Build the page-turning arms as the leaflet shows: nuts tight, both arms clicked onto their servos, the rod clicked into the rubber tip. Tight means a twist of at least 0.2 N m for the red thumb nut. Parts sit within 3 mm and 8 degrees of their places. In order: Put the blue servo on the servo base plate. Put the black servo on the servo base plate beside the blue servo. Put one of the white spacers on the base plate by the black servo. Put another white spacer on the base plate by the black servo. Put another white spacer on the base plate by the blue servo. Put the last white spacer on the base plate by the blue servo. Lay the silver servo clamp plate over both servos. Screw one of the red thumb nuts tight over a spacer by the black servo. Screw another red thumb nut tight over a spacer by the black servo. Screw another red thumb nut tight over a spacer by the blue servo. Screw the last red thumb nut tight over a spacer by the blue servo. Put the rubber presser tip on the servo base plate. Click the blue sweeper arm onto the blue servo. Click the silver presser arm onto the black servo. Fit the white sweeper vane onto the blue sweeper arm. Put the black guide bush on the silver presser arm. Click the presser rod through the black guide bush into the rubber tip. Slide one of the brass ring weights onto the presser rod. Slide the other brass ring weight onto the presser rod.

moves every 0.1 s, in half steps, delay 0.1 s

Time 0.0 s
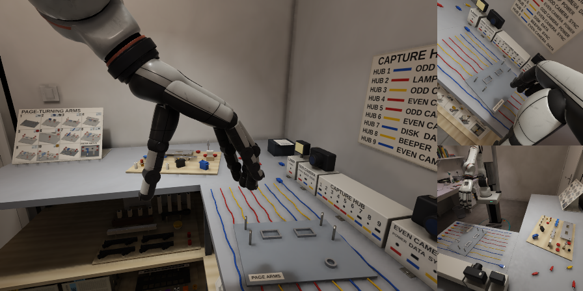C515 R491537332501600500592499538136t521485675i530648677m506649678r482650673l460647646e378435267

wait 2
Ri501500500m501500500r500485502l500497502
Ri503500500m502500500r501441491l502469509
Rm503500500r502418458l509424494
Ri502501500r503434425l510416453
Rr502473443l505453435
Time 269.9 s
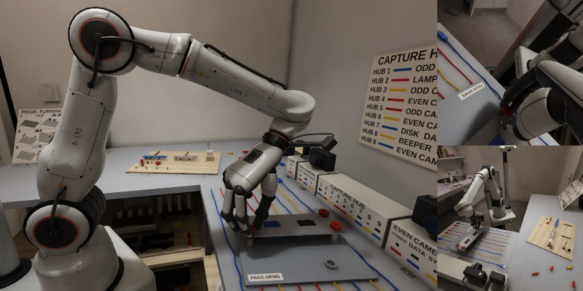C515 R520578357504600499408503461012t519551676i535582678m509586677r486561579l469559572e450480354

hold
hold
R494496508t510524492i496487496m500489496
R494494508t503508498i499495499m500496499
R494494508t499500500i500501500m500501500
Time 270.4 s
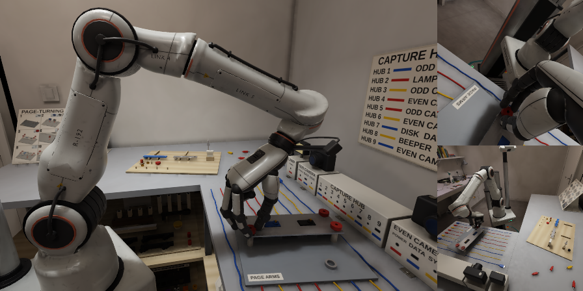C515 R520578357503600499403503475013t519550676i535582678m509586677r486561579l469559572e451481353

R495494506503502499500t500499500m500501500
Rt500499499i499501499m500502499
Rt500499499i499501499m500503500
Rt500494499i499505499m500506500r500499502l500499502
Rt501491500i499508499m500507501l500500504
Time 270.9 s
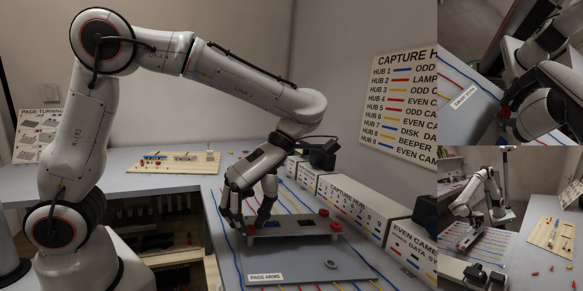C515 R519577358504600500403504476021t519547676i536587678m509590677r486561580l469559572e451480353

Rt502493501i499508500r500497508l501498504
Ri499503500m500501500r500498506l501497508
Rt501500500m500498500l501498506
R498498499r500500503l500501504
Ri500499500r500500503l501500503
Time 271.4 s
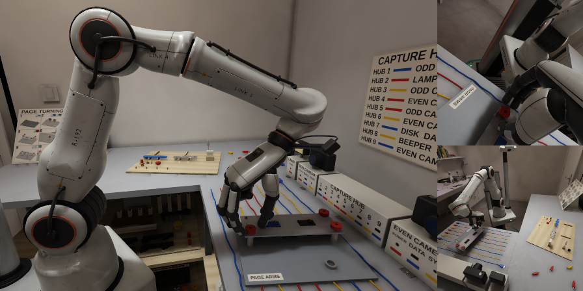C515 R519577358504600500403504476034t521539677i534594678m509594678r486558587l469556581e451481353

Rr500500503
Rr500500503
Rr500500503
R498498499500480500500t501501500
R498500499498442499500t501508499i499497500m500496499r500500499l500500499
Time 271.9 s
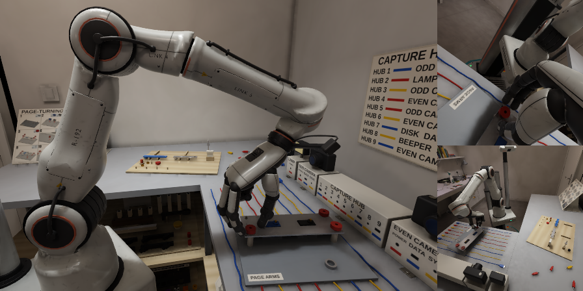C515 R519577358504600500404504474033t521540676i534593678m509593678r486558593l470556584e450480353

R497500501497418501500t500501500i499500500m500499500r500500501l500499500
R498498499496410500500t501508498i499496499m500496499r500500498l501500498
R498498499496408500500t500497501i501500500m500501501r500500501l501500501
R498500499496408498500
R500500500496410498500
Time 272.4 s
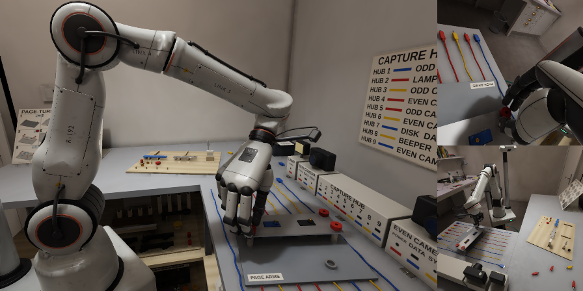C515 R519577358503600501451502413026t522544676i534591677m509591678r486557593l470556584e436476353

R498498499496410498500
R498498499496430498500
R498498499498466499500
hold
hold
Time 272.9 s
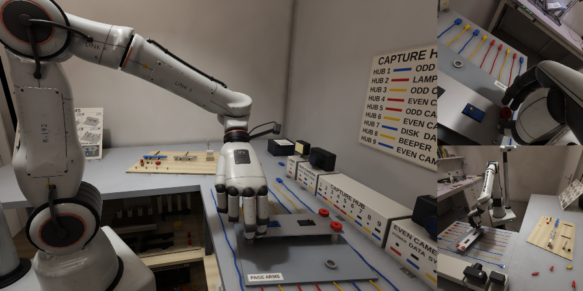C515 R519577358503600500506500400029t522541677i534592678m509592678r486558593l470556585e423475348

hold
R500504500t500501500m500499500
R500506500t500507499i499498500m500497499r500500499l500500499
R500504500t500502500i500499500m500498500r500499500l500499500
Rt500505499i500499500m500498499l500500499
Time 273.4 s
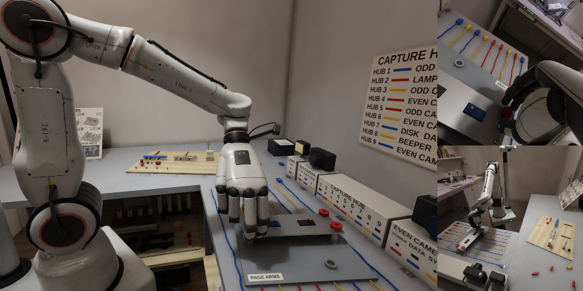C515 R519577358503600500506500400024t521545676i534591678m509589678r486557593l470555584e423475349

Rt501511497i499495499m500494498r500500497l500501497
Rt500499500i500499500m500500501r500500501l500500501
Ri500499501m500502501
Rt500501500i500500501m500499500r500500502l501500502
Rt501514496i499493498m500492497r500501497l501501497
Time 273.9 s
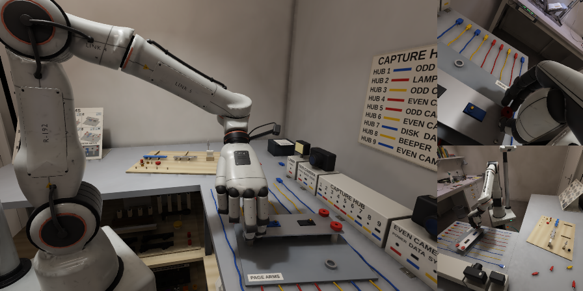C515 R519578358503600500506500400022t522546676i534589678m509589678r486557594l469555585e423475349

Rt502526491i498488495m499487494r500500496
Rt503528490i498488495m499487494r500500496l501501496
Rt503528490i498488496m499487494r500500496l501501496
Rr500500496
Rr500501496l500501497
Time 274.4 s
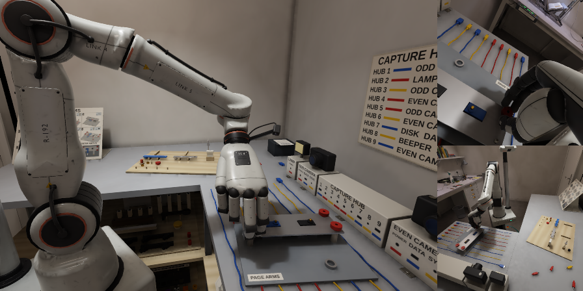C515 R519578358503600500506500400016t522549675i533586677m508586677r486557588l470557579e423475349

Rt502527490r500501496l500501497
R499500497498506499500
R498500499500538500500r499501496l500501497
R498500499502568501500
R498500499502552501500r499501497l500501497
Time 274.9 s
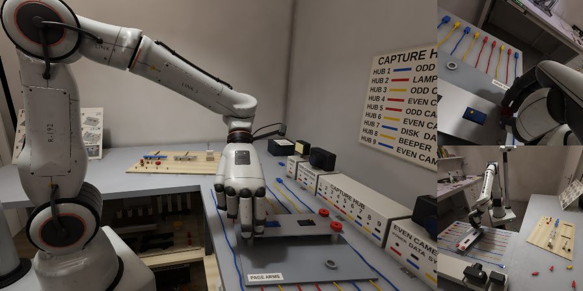C515 R519578358504600500487501401015t521550675i533585677m508586677r486558582l469559574e426475350

hold
Rt507526490r500502499
hold
R496500498500508500500
R496498498502540501500
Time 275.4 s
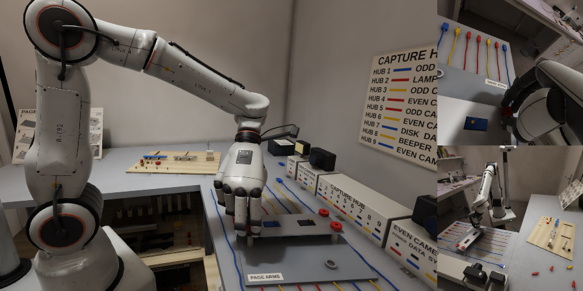C515 R519578358504600500470501405013t519551675i534585677m508585676r486560580l469559572e433476353

R498498499502568501500
R498500499502550501500
R496500500502520501500t511526490r499501499
hold
hold
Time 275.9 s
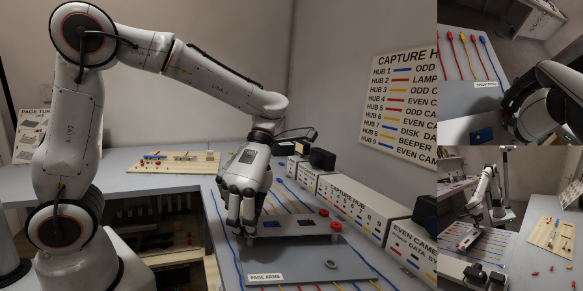C515 R520578358504600500441502419013t515551674i534584677m508586676r486561580l469559572e441478355

R495496502t507513496i499495498m500493497
R495492502t499500500i500499500m500499500r501500500
Rt500499500i500501500m500501500
Rt500499500i499502500m500501500
Rt500499500i499502500m500502500r499500500
Rt500498500m500503500
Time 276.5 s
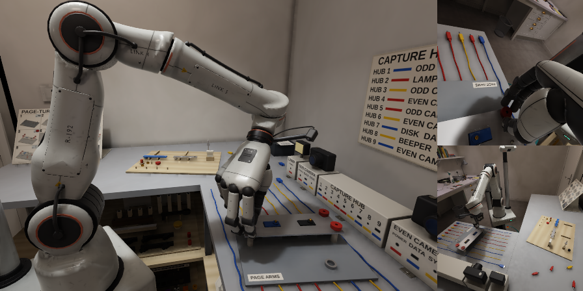C515 R519577358504600500441502419018t515549675i534588677m508588677r486561580l469559572e440478354

Rt503493501i500504500m500505501r499500504l500498505
Rt504493501i500506500r500498505l500498504
Rt504494501r501496506l501498507
Rt503497501i500501501m501501500r500498507
R498488499t502498500i500500501m501501500r500499506l500500504
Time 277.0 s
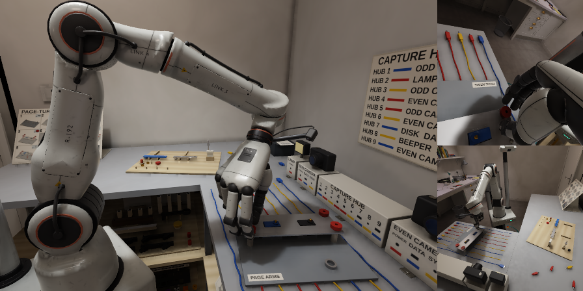C515 R519577358504600500441502420031t519541676i534594678m508593678r486557586l469557579e440478354

R498466499t501499500r500501505l500500502
R493452510500496500500t501499500m500501500r500500503l500500502
R477452531500492500500r500500503l501500502
R462462552500486500500l501500502
R449476568499482502500
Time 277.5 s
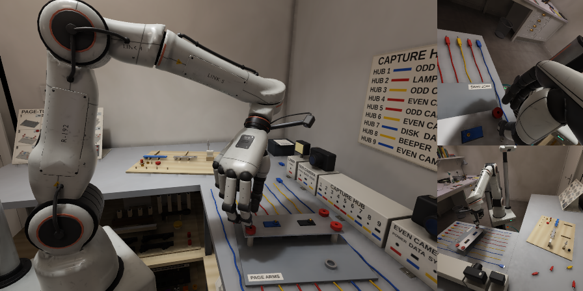C515 R516567363504600500444503417034t521539676i534594678m509594678r486557594l469557583e434476353

R445490577499480502500l500499501
R440498582499478502500
R439502583501476503500
R438504585503476504500
R438504585504476502500
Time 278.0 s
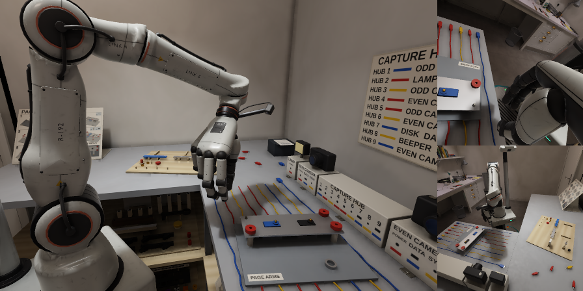C515 R502565382503600500460501408034t521539676i534594678m509594678r486557594l469556584e428475354

R439504583502478501500
R437504583501478503500
R438504585503476504500
R439504583503476504500
R439504583504478502500
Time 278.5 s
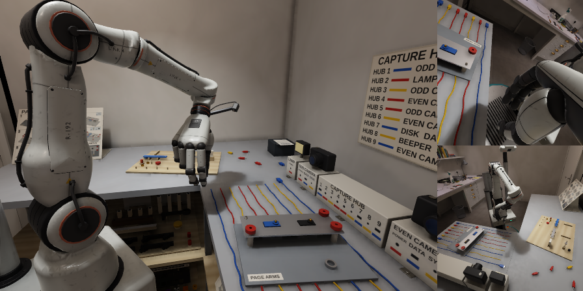C515 R485566405503600500482500402034t521539676i534594678m509594678r486557594l469556584e427476357

R440504586504478502500
R440502586503476504500
R439504583503476504500
R439504583504476502500
R441502584504476502500
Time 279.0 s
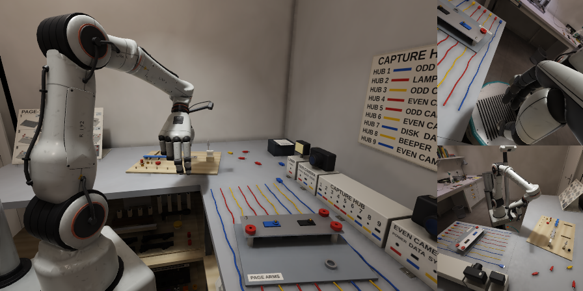C515 R467568429502600500503500400034t521539676i534594678m509594678r486557594l469556584e427477367

R441502584503476504500
R440504586501476503500
R440504586502476501500
R438504585504476502500
R439502583504476502500
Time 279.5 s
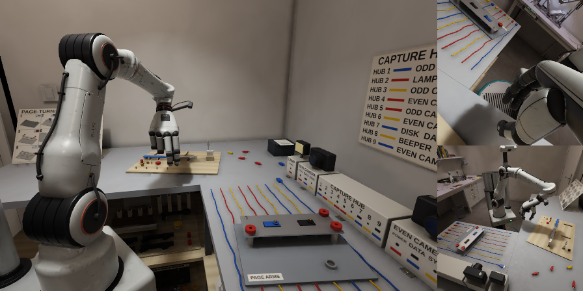C515 R451569452501600499526499403034t521539676i534594678m509594678r486557594l469556584e424483383

R440502586504476502500
R441504584504476502500
R441504584504476502500
R443506581504478502500
R448510575502480501500
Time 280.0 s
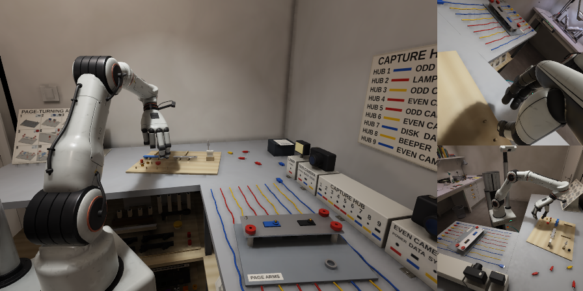C515 R434570476501600499546499411034t521539676i534594678m509594678r486557594l469556584e418493400

R455516567502482501500
R463524555504484502500
R473534540504488502500
R484530523504492502500
R495514511
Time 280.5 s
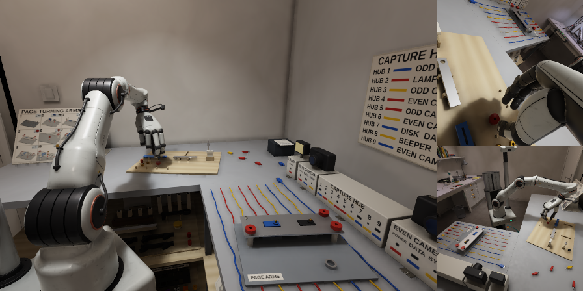C515 R422576492500600499559499419034t521539676i534594678m509594678r486557594l469556584e411505414

hold
R501498498
hold
hold
hold
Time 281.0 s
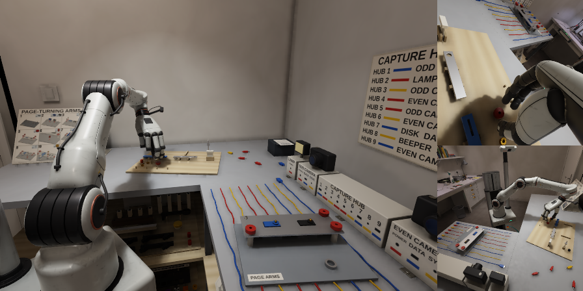C515 R421578493500600500560500420034t521539676i534594678m509594678r486557594l469556584e411506414

hold
R504496497
hold
hold
hold
R505514498
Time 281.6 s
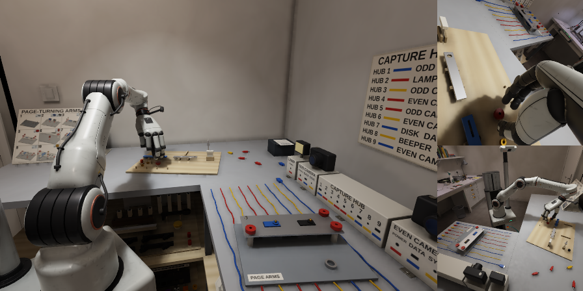C515 R421578493500600500560500420034t521539676i534594678m509594678r486557594l469556584e411506414

R511528497
R508534497
R504528497
R501516498
hold
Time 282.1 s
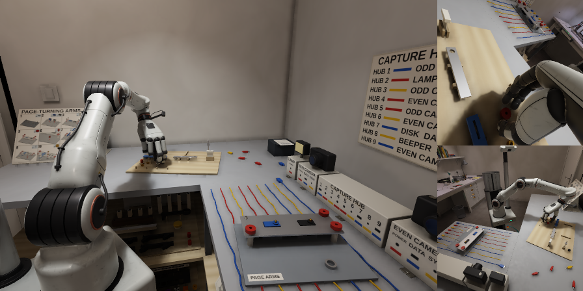C515 R423585493500600500560500420034t521539676i534594678m509594678r486557594l469556584e412507415

hold
hold
Rt500502500i500496499m500497500
Rt500504500i500493499m500495500
Rm500495500
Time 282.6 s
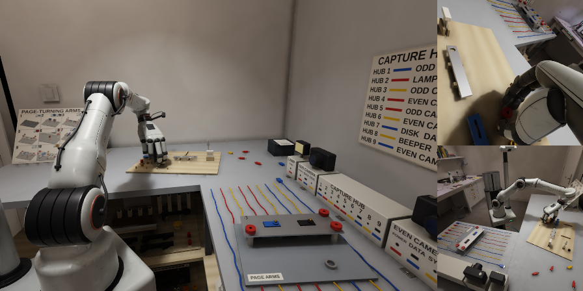C515 R423585494500600500560500420030t521540676i534591678m509592678r486557594l469556584e412507415

Rt500504500i500496500m500495500
Rt500503500i500496500m500495500
Rt500503500m500495500
Rt500504500i500496500m500495500
Rt500499500i499496500m500501500
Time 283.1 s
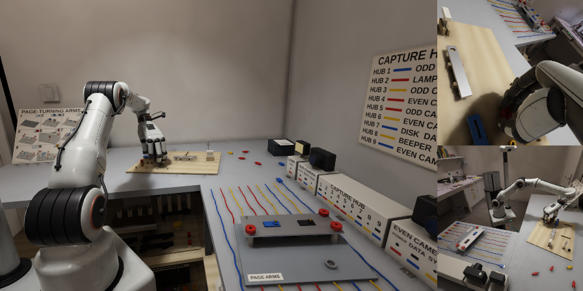C515 R423585494500600500560500420019t522545677i534584678m509585678r486557594l469556584e412507415

Rt500501500i499500500m500499499
Rt500506498i499499499m500496498r500500498l501500499
Rt501511497i499498499m500494498r500500496l501501496
Rr500500496
Rt500508498i500497499r500500496l501501496
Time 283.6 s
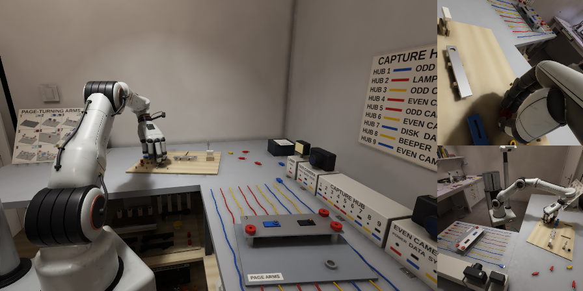C515 R423585494500600500560500420017t522546676i533584678m509584678r486557591l470556581e412507415

Rr500500496l501501497
Rr500500496l501501497
Rt500509498i499497499r500501496l500501497
Rr500501496l500501497
R501494498r499501496l500501497
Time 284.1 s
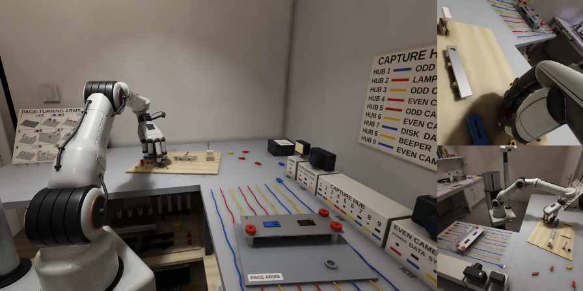C515 R423585494500600500560500420016t522546676i534583678m509584678r486558585l470558576e412507415

R502472496r499501496l500501497
R505448496
R514432491t499510497i499496499m499494498r500502498
R524430483t499511497l500500499
R545436474500504500500r500502499
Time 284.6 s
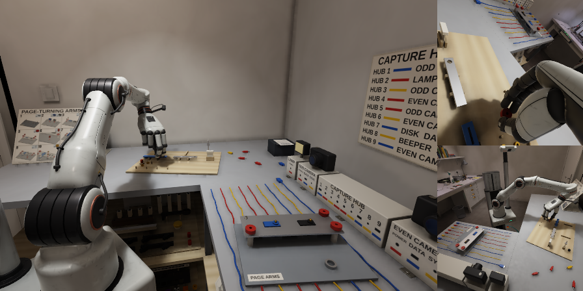C515 R425574492499600500560501420016t522546676i533583678m509584678r486559580l469559573e412505413

R563446465
R578464457498504499500
R586480450498506499500
R592492448498506499500
R595496445499506497500
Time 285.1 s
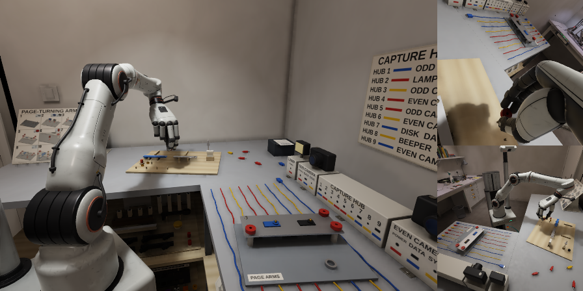C515 R444564483499600501557501418016t522547676i533583678m508584678r486561580l469559572e420495404

R594498445499506497500
R594498445498506499500
R593498442498506499500
R590498438499506497500
R584498433499506497500
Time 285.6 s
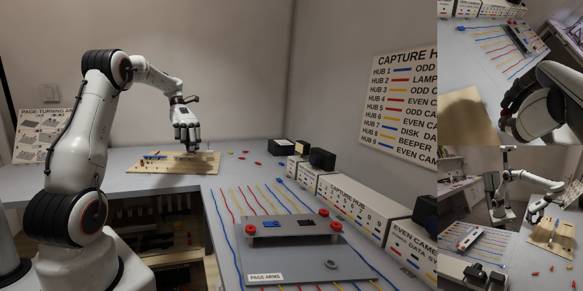C515 R470564468499600500552501415016t522547676i533583678m508584678r486561580l469559572e428488393

R579498428498506499500
R578498423498506499500
R571498418499508497500
R565498412499508497500
R558498408498506499500
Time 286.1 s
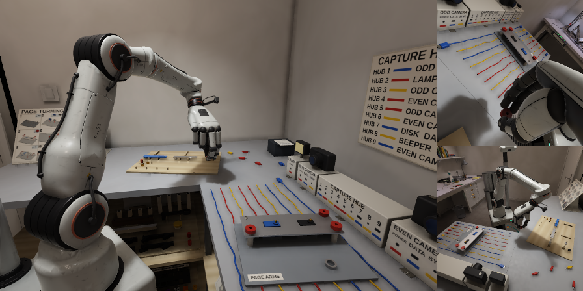C515 R491564448499600501547501412016t522547676i533583678m508584678r486561580l469559572e433483381

R551498405498506499500
R548498401498506499500t498510497m500493497
R541498398496506498500
R532498397496506498500
R528498397499506497500
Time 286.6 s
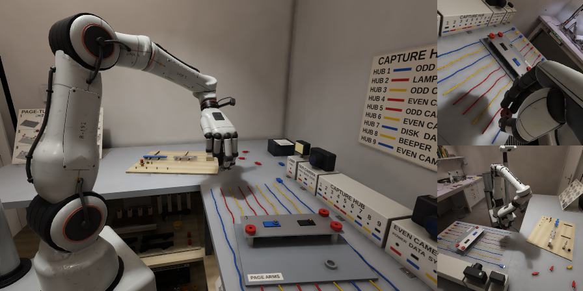C515 R504564422499600501542501409016t521547676i533583678m508584678r486561580l469559572e432478366

R525500394498506499500
R523500395496506498500
R523500395496506498500
R522500401496506498500
R521504407496506500500
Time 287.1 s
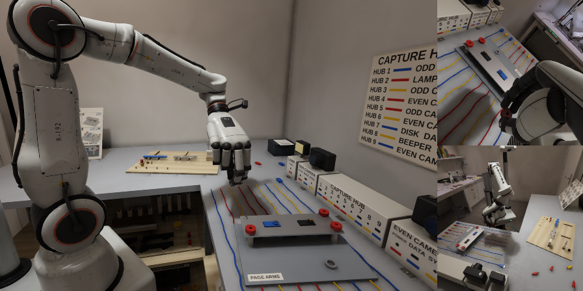C515 R512564391499600501537501407016t521547676i533583678m508584678r486561580l469559572e423475350

R518510413496506500500
R515518422498506499500
R511528443
R508534463496502498500
R505524482
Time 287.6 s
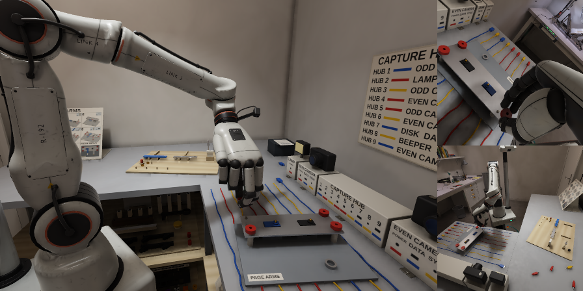C515 R516569374499600501534501406015t521547676i533583678m508584678r486561580l469559572e419475346

hold
hold
hold
Rt502507498i500497499
hold
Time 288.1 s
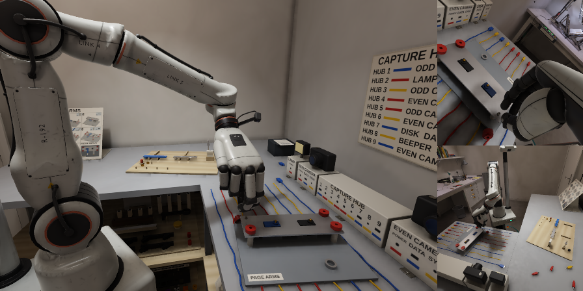C515 R516571373499600500534500406000t520557673i533579676m508578675r486561580l469559572e420475347

R498502499t501494504i501500502m501500503r500497514l501496513
R497502501t500494504
Rt500498503i501498501m500498502
Rt500505500i500494500m500495500
Rt500506500
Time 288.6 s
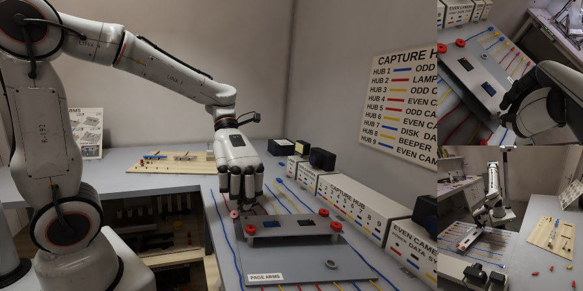C515 R516571373499600500534500406003t521553677i534578678m509576678r486558593l469555585e420475347

Rt500504499i499498499m500498499
Rt501508497i499496498m500496498r500500498l501501498
Rt501512496i499495498m499494497r500500496l501501496
Rt501512496i499494498r500500497l501500497
R498492508500510500500t501506498i499499499m500500499
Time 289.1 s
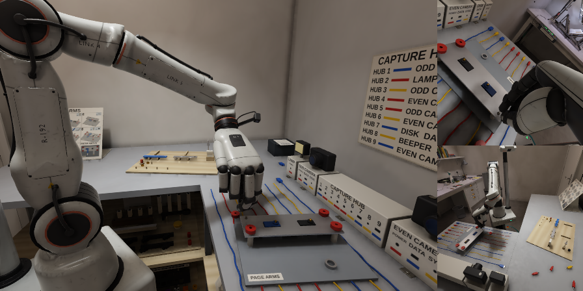C515 R516571373499600500534500406000t521560676i533573677m509572677r486558590l470556582e420475347

R494482520500522500500t500492500i501511501m501511500r500500502l500500502
R493488526500530500500t500481501i502518501m500515500r500500503
R493500528500534500500t500479501i500516500m500518501r500500503l500500503
R493510528500536500500t500487501i499511500
R493512528500534500500
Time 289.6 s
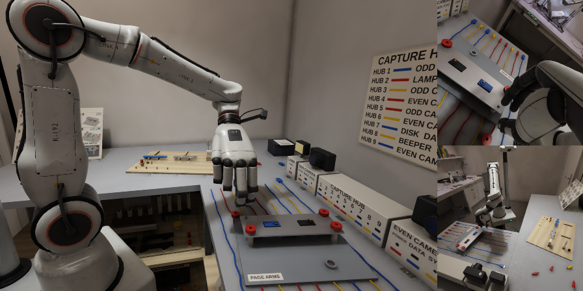C515 R515570379500600500510500400028t521541676i534591678m509591678r486557593l470556584e426475351

R493514528500534500500
R492516529502534501500
R492518529502534501500
R493520528502534501500
R494530524502532501500
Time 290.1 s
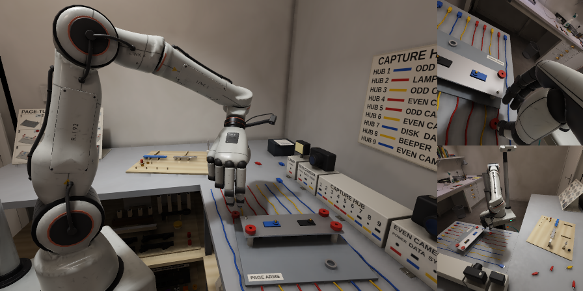C515 R512574387501600500477500403034t521539677i533594678m509594678r486557594l470556585e436477360

R494536520500526500500
R496526512502516501500
R497508505502506501500
hold
hold
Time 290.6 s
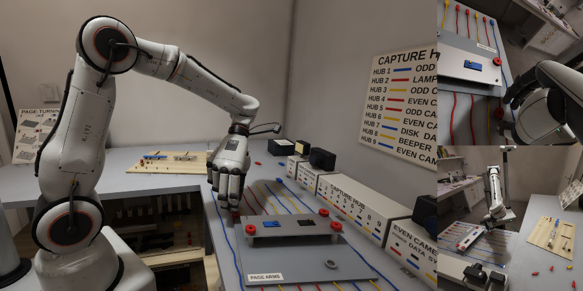C515 R511580391500600499461499408034t521539677i533594678m509594678r486557594l470556585e443480365

R499500497
hold
R500504496
R504518488
R505530487
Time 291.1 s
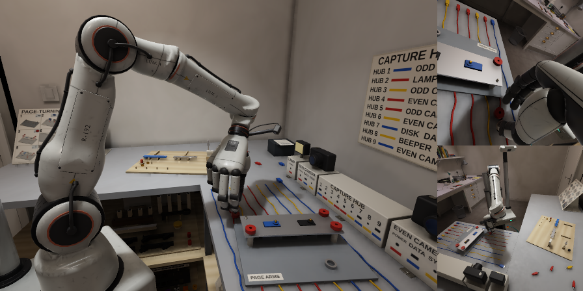C515 R512581390500600500461500408034t521539677i533594678m509594678r486557594l470556585e443480364

R503534490
R500528496
R498514499
hold
hold
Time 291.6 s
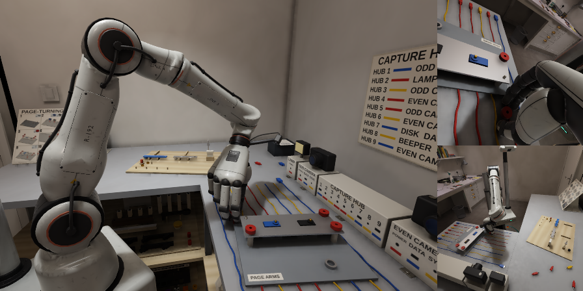C515 R512588389500600500461500408034t522539677i533594678m509594678r486557594l470556585e445480365

Rt500506500i500496500m500495500
Rt500507500i500495500
Rt500507500i500495500m500495500
Rt500506500i500495500m500495500
R501500498t500505500i500495500m500495500
Rt500506500i500495500m500495500
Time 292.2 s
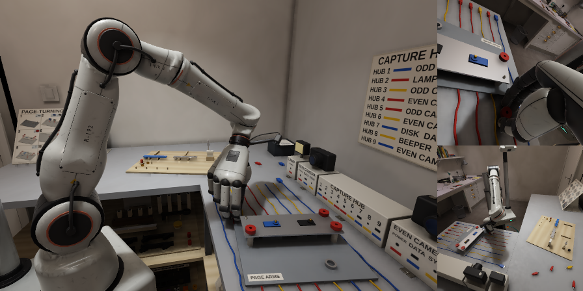C515 R512588389500600500461500408021t522546677i533588678m509587678r486557594l470556585e445480365

Rt500503499i500499500m500499500
Rt501508497i500497499m500497498r500500498l500500498
Rt501513496i499495498m500495497r500500496l501500496
Rt501514496i499494498m499494497r500500496
Ri499493498r500500496l501501496
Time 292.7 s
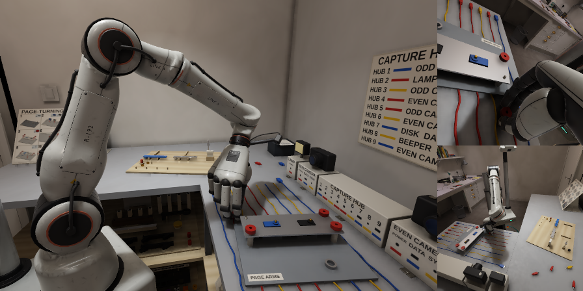C515 R512588389500600500461500408016t521548677i534586678m509585678r486557591l470556583e445480365

Rr500500496l501501496
Rm500495498r500500496
Rr500501496l500501497
Rt502513496r499501496l500501497
R498490499
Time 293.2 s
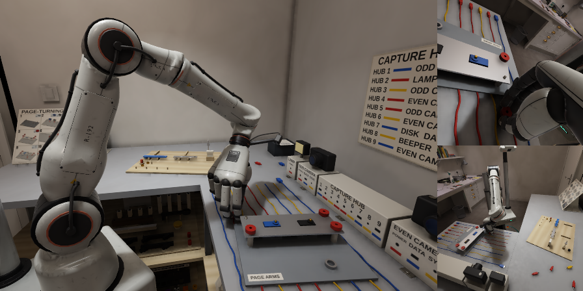C515 R512588389500600500461500408015t521549677i534585678m508584677r486558584l470557576e445480365

R498466499r499501497l500501497
R501442498500498500500
R501430494500492500500
R502432487500484500500t502512497i498492497r500502498l500501499
R504444479500474500500
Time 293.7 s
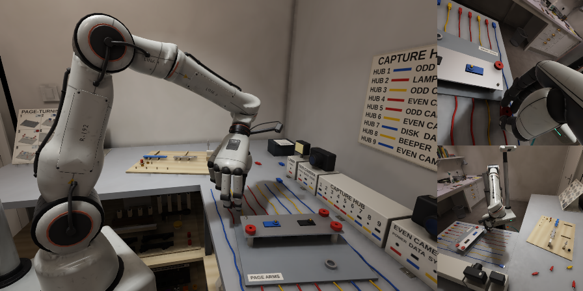C515 R513575388500600500465500406015t522549676i534586678m508584677r486559581l469559573e439478361

R505464473500466500500
R504480471500464500500
R504490471498462499500
R504496471498462499500
R504498471498464499500
